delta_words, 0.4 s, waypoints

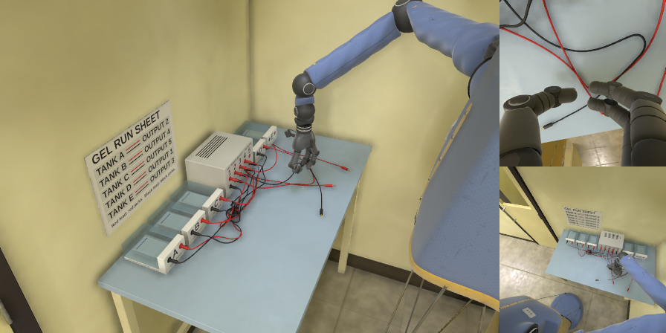R 197 936 1381, 2 100 0, 67 -2 74, 17, tips 0 -20 158, 15 19 160, -15 19 160. Base. Camera 1016, -1 55 83, 100 2 0

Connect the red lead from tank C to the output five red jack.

R right 55 down 13 near 12 tipnear 1 ccw 34 tipleft 1 open 1t500499501i500500500m500500500 B500500500
